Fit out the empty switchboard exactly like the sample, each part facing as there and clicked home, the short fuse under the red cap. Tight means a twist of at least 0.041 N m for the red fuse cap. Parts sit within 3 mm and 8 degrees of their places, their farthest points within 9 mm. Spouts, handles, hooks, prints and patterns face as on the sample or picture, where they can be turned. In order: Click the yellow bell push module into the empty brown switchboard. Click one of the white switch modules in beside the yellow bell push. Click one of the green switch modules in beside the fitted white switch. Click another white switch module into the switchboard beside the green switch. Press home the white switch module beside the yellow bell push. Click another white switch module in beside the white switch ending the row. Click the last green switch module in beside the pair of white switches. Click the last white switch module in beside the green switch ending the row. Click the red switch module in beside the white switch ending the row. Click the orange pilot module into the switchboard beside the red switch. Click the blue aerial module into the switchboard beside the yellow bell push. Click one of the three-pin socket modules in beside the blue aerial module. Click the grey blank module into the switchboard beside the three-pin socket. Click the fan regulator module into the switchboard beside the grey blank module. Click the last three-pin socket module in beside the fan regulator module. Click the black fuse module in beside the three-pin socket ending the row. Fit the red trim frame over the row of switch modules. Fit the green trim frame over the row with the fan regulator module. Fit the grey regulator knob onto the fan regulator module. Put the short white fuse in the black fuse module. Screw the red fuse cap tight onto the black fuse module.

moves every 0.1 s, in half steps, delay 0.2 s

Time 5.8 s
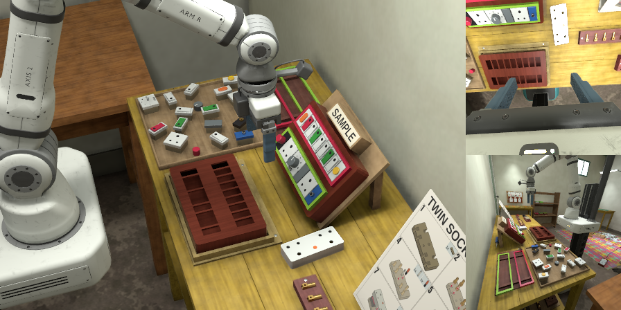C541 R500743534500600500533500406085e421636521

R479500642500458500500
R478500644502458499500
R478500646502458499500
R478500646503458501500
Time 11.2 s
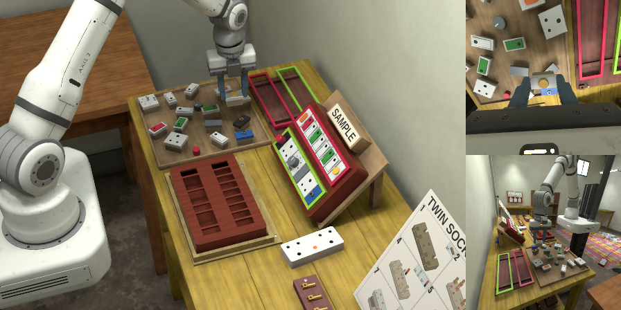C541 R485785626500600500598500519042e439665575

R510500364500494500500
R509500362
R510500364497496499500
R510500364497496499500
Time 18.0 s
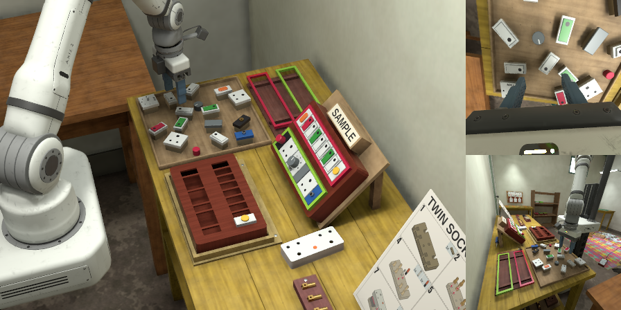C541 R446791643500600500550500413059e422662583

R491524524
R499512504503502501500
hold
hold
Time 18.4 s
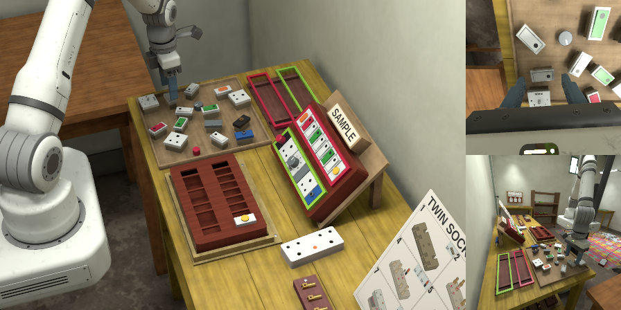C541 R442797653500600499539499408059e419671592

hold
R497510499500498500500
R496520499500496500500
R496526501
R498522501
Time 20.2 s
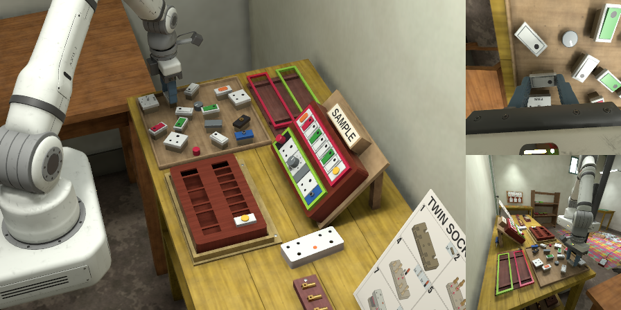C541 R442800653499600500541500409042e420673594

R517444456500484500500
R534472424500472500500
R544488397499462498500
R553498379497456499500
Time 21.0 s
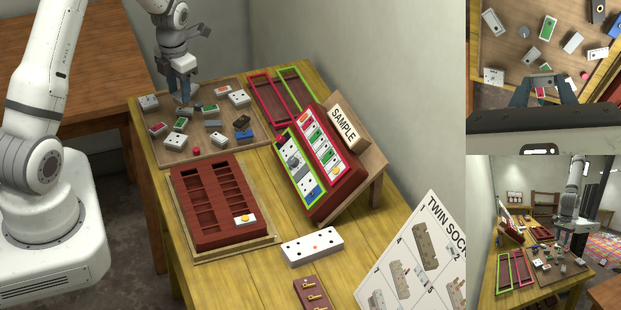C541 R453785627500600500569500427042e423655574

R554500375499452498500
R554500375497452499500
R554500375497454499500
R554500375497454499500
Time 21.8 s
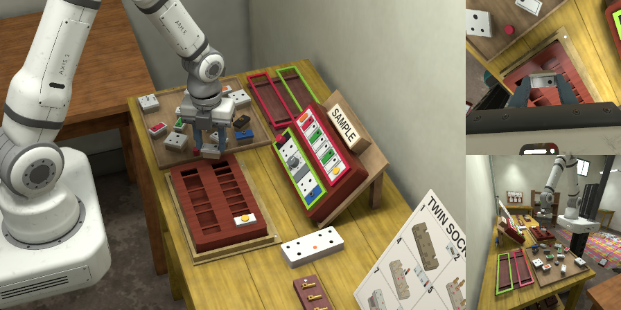C541 R473785577500600500599500483042e434646548

R553502379497456499500
R545510395497460499500
R538518416497468499500
R524520452497482499500
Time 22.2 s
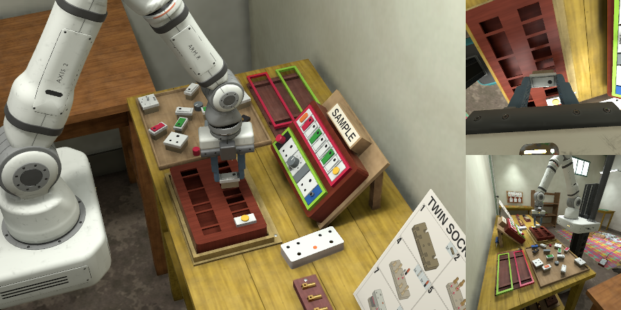C541 R484785553499600500599501515042e439645536

R512516479500492500500
R503508497
hold
hold
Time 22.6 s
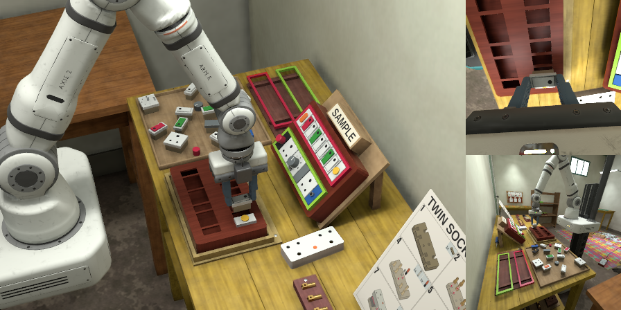C541 R488788541500600500596500530042e445647530

R500510500
R502518499
R502522499
R503516501
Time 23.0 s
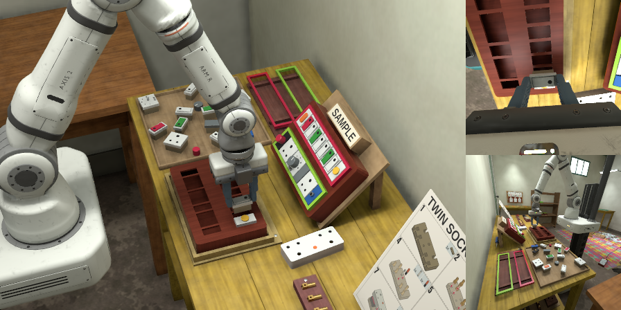C541 R488789541500600500595500530042e445648530

R500518500
R500522500
R503532501
R503534501
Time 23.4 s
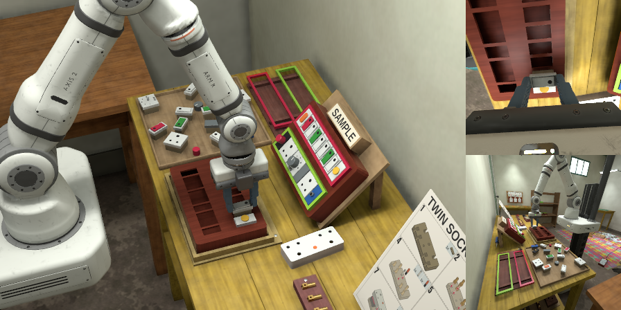C541 R488793541499600500595501530042e449650531

R503524501
hold
hold
R503528501
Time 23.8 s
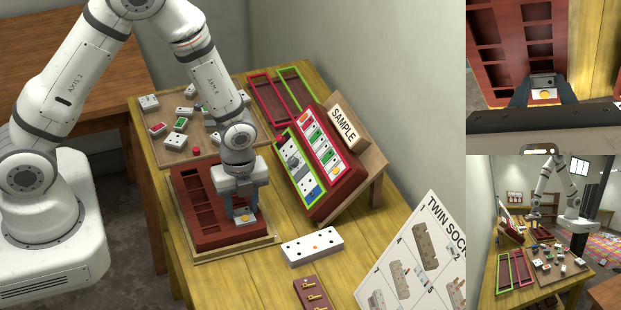C541 R488797541499600500595501530042e452653532

R503540501
R503544501
R503536501
R503518501
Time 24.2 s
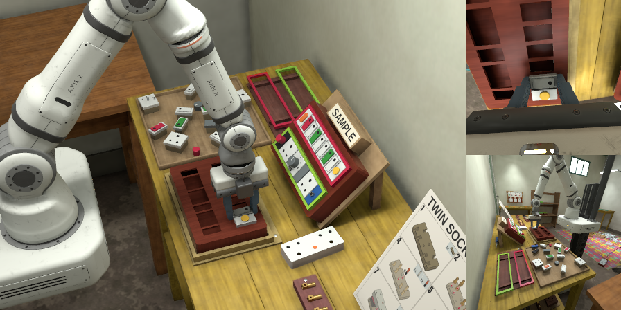C541 R488798541500600500595500530043e453654532

R504502501
hold
hold
hold
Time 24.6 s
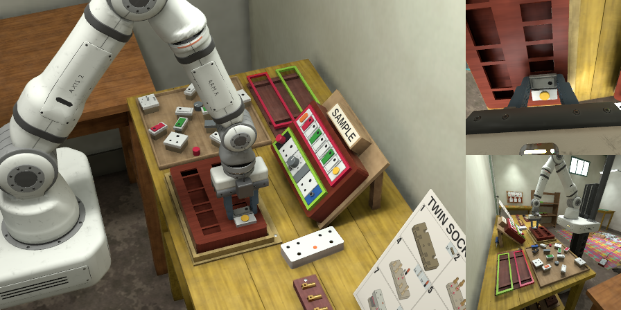C541 R488798541499600500595501530042e452653532

hold
R504502501500500500510
R504498501500502500508
R504488501
R505474503
R502462508
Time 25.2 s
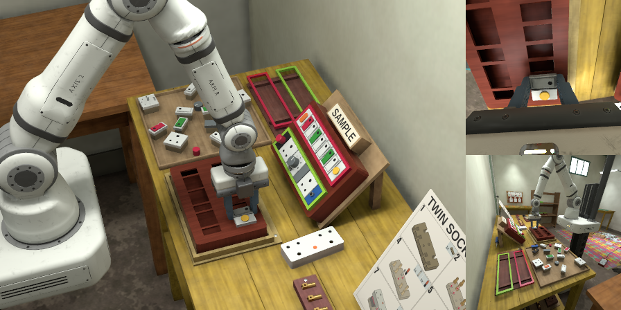C541 R488798541499600500596501529042e453653532

R499458517501500497511
R492470547
R483488582
R476500613
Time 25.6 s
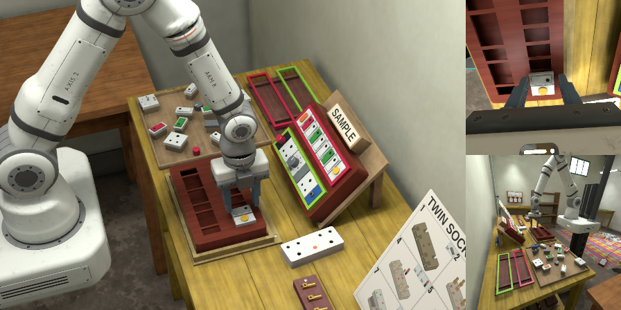C541 R489792542499600500596501529050e448650532

R474500626500502500500
R471498630
R472498631
R470500634
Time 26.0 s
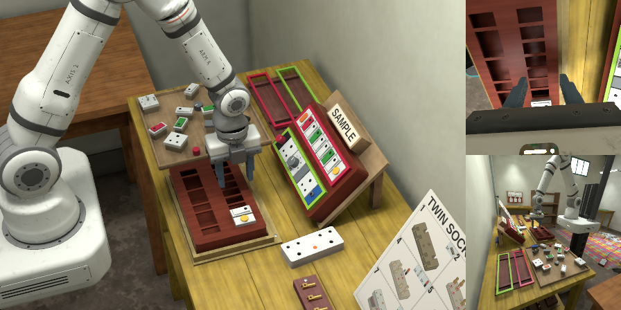C541 R485791562500600500596500529053e444650542

R470500634501502502500
R470500634
R472500633
R472500631
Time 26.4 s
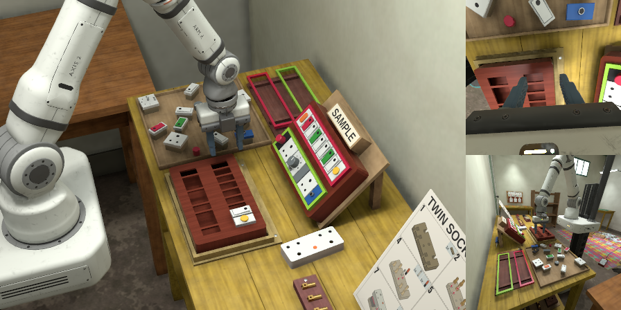C541 R479791588500600499596500528053e440653557

R472500631503502501500
R472500631
R473504629
R475520611
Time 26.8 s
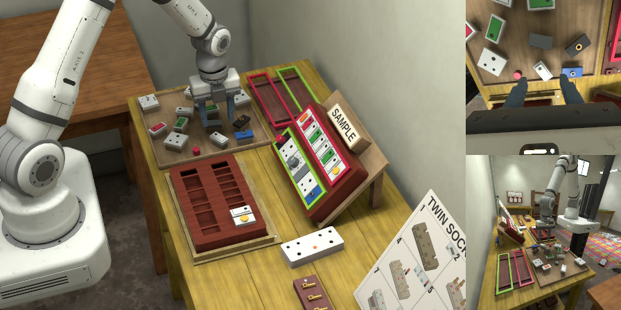C541 R474791615499600499596501527053e436659570

R482532586
R491534549
R497524522
R499512504
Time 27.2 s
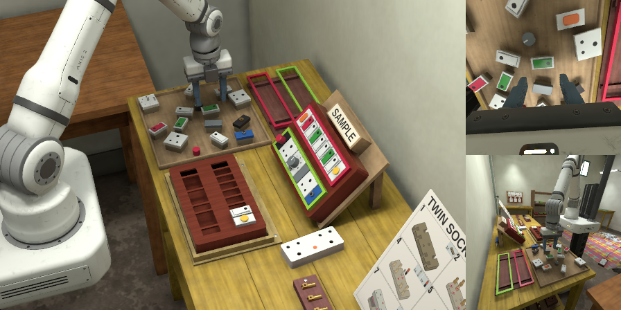C541 R469794637499600500596501526053e434668582

hold
hold
R499510496
R497520497499500498500
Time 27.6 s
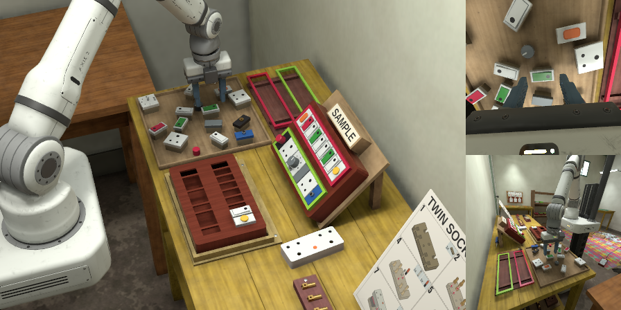C541 R469797640499600500596501526053e434671585

R497526497
R498522501
R500514500
R500508500500500500460
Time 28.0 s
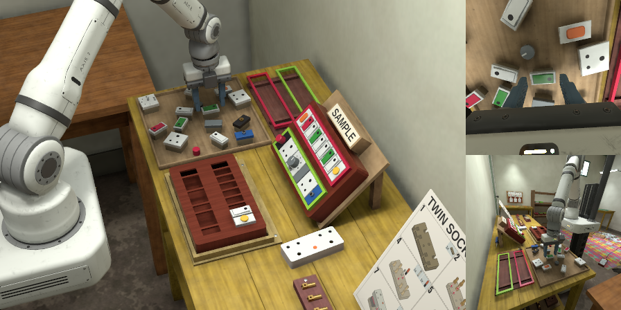C541 R468801640500600500596500526053e435672586

R500504500500500500460
R500502500500500500460
R500500500500500500460
R500498500500500500490
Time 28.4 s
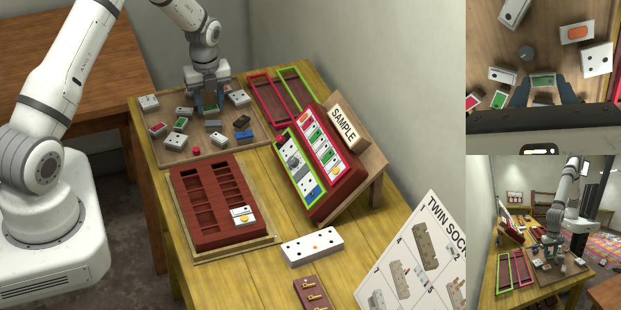C541 R469803640500600500596500526043e435674587

R500488500500500500490
R500470500500500500490
R497440499
R498416494
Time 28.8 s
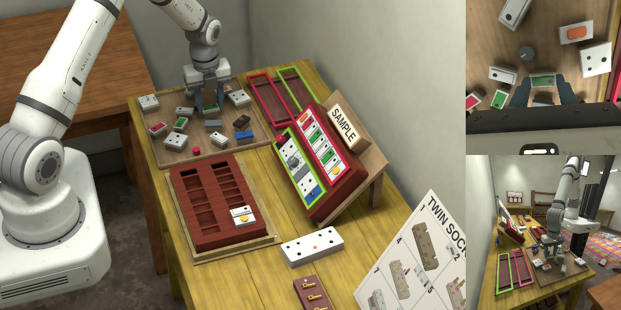C541 R469801640500600500596500526042e435674587

R503420478
R510442455
R517470418
R523488389
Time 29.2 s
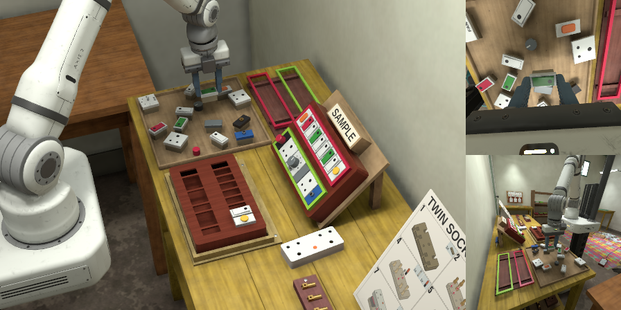C541 R469787637500600500596500527042e432665581

R525498370
R526502367500498500500
R528502367
R528500367
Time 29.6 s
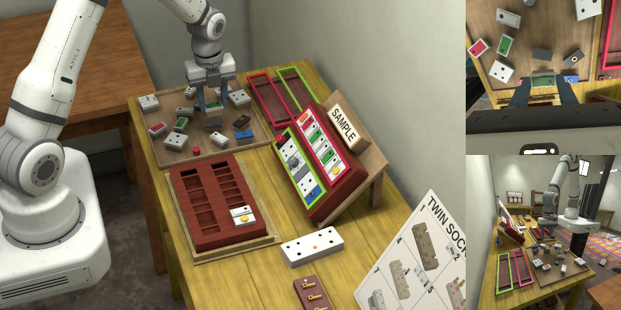C541 R473785615500600500596500527042e433656569

R527500365
R525500365498498501500
R526500367
R528500367
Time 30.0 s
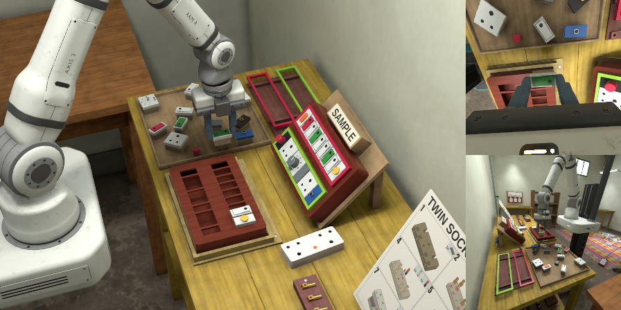C541 R478785588499600501596500527042e436650555

R528500367
R527502371497498499500
R522510388
R517520412
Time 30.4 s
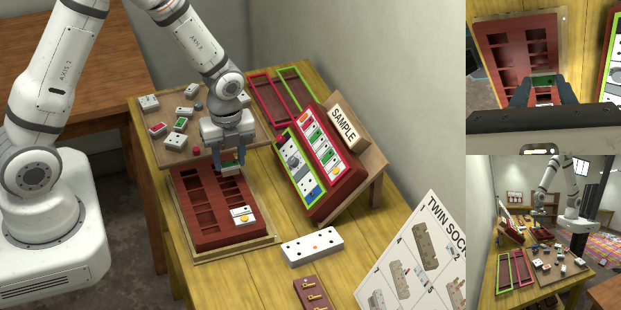C541 R483785562499600501596501528042e439646542

R512522448
R508518479
hold
R500502500
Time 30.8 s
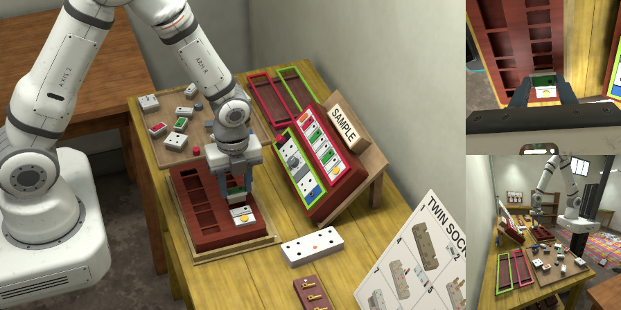C541 R486788547499600500596501529042e443647533

hold
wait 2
R500508500
R499518498
R499520498
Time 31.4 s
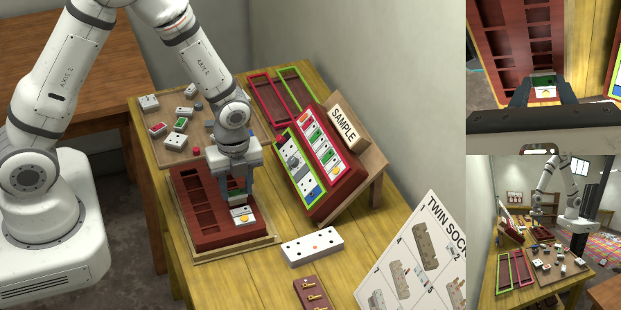C541 R486789546500600500596501529042e444647534

R500518500
R500518500
R500524500
R500530500
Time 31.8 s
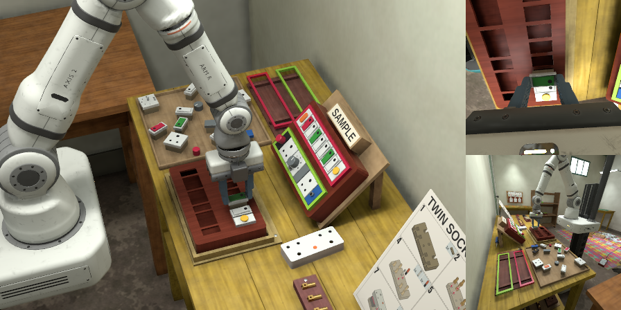C541 R486792546499600500596501529042e447649534

R500532500
R500524500
hold
hold
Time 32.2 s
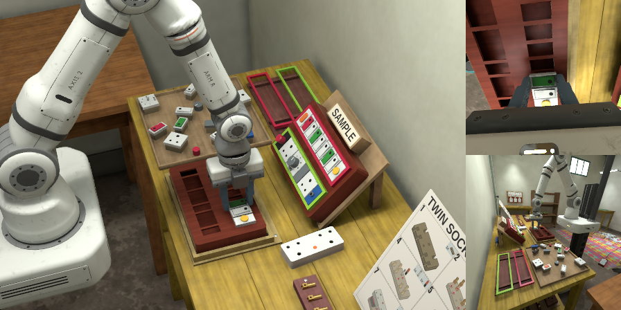C541 R486797546500600500596501529043e451652536

R500528500
R500540500
R500544500
R500536500
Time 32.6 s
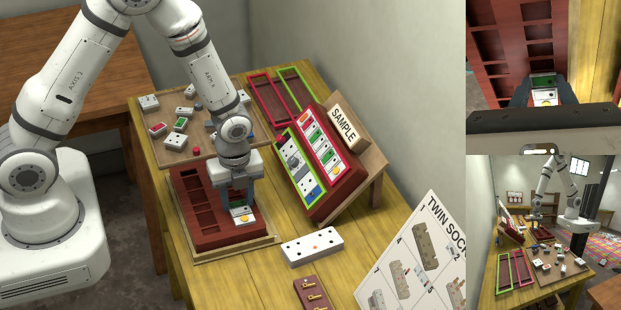C541 R486797546500600500596500529043e451653536

R500518500
R500500500500500500510
R498496501500500500508
hold
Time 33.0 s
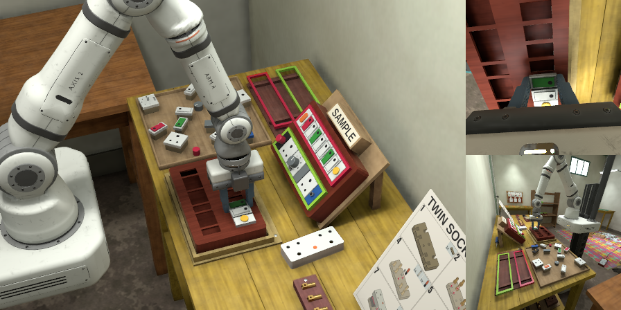C541 R486798546500600500596500529042e452653536

hold
R502496499
R502488499
R500476500
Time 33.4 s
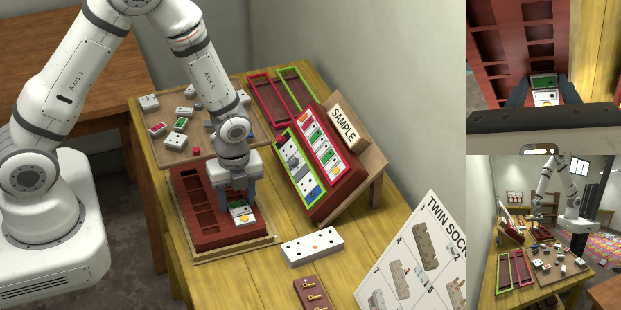C541 R486798546500600500596500529050e451653536

R497464505500502500500
R495462518500508500509
R490474552500524500500
R483490588500540500500
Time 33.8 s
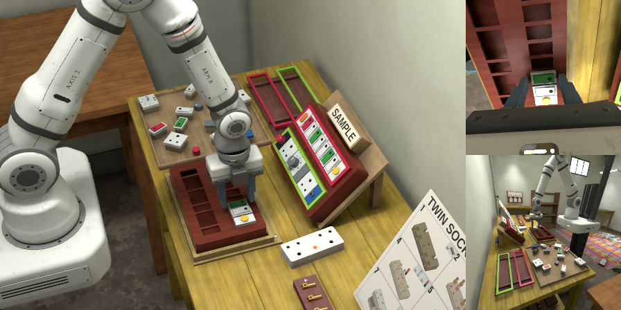C541 R486794547500600500596500529050e448650535

R479500621500556500500
R475500636500562500500
R473500642503566501500
R471500642503566501500
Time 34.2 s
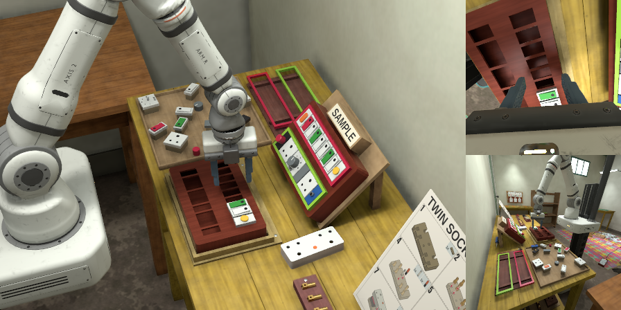C541 R484790562500600499600500504059e443649542

R471502642503568501500
R472506640500566500500
R477520623500558500500
R483532596502544499500
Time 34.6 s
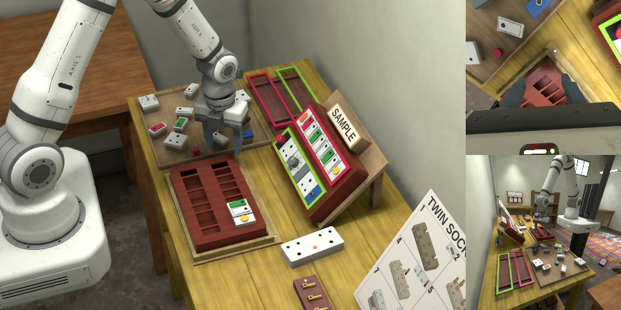C541 R478790590500600500592500460059e439653557

R491534556503526501500
R495524525503512501500
R499512504
hold
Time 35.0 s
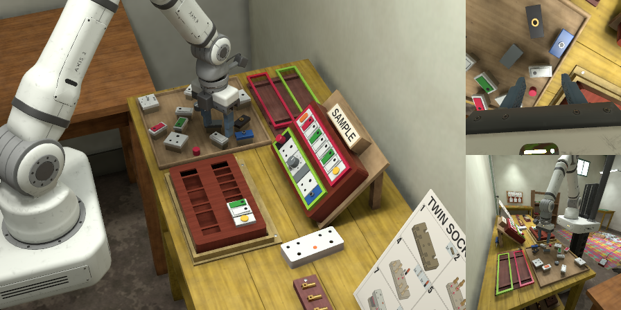C541 R475795610500600499575500433059e438660570

hold
hold
R500512500
R500522500
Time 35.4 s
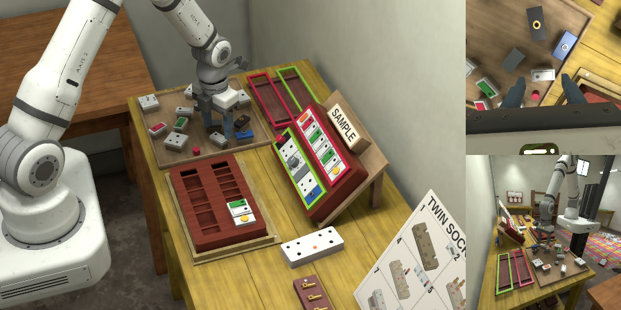C541 R475797610499600500574500432059e439661571

R500528500
R500522500
R500516500
R500510500500500500460
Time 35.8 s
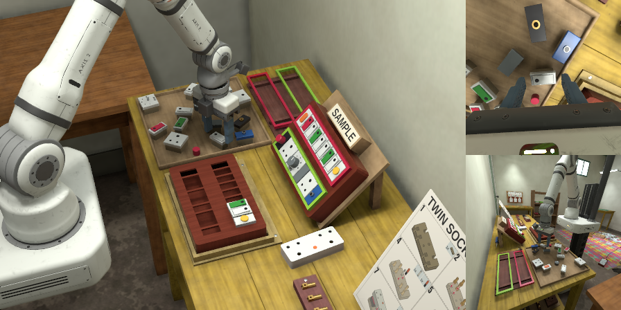C541 R475801610499600500574500432059e441663572

R500504500500500500460
R500500500500500500460
R499498498500500500460
R499500498500500500460
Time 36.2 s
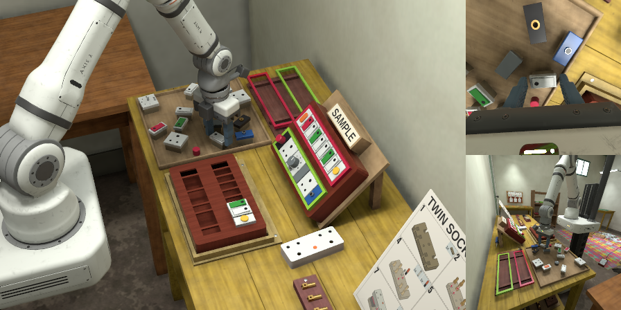C541 R475803611499600500574501432049e441665573

R500500500500500500490
R500498500500500500490
R500488500500500500490
R500470500
R500440500
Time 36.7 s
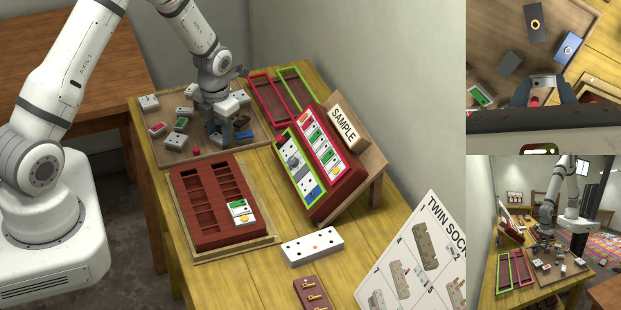C541 R475803610499600500574501432042e441665573

R499416496500504500500
R501420483500516500500
R506442467500534500500
R512472441498560501500
